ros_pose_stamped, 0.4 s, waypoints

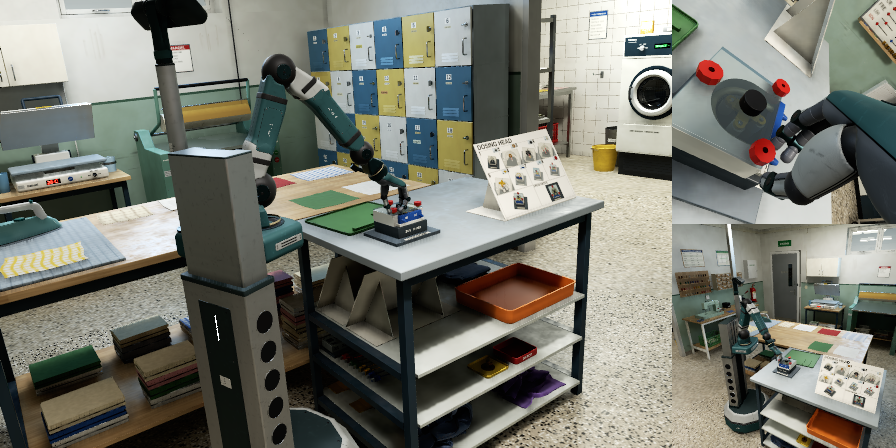R 466 -212 117, 0 1 -100, 87 -50 0, 23, tips 15 29 124, 25 69 126, 6 64 125. Base. Camera -1038 -1169 624, 74 60 -29, 61 -79 -8
pose: {position: {x: 0.4657, y: -0.2121, z: 0.1166}, orientation: {x: -0.866, y: -0.499, z: -0.003, w: 0.002}}
gripper: {position: 0.0229}
thumb: {thumb_x: 0.0153, thumb_y: 0.0285, thumb_z: 0.1242}
index: {index_x: 0.0249, index_y: 0.0685, index_z: 0.1264}
middle: {middle_x: 0.0063, middle_y: 0.0644, middle_z: 0.1245}
base: {forward: 0.0000, left: 0.0000, turn_left: 0.000}

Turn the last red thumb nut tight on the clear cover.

pose: {position: {x: 0.4919, y: -0.1954, z: 0.1156}, orientation: {x: -0.850, y: -0.527, z: 0.001, w: 0.000}}
gripper: {position: 0.0208}
thumb: {thumb_x: 0.0152, thumb_y: 0.0284, thumb_z: 0.1242}
index: {index_x: 0.0236, index_y: 0.0651, index_z: 0.1251}
middle: {middle_x: 0.0064, middle_y: 0.0654, middle_z: 0.1252}
base: {forward: -0.0001, left: 0.0000, turn_left: 0.000}
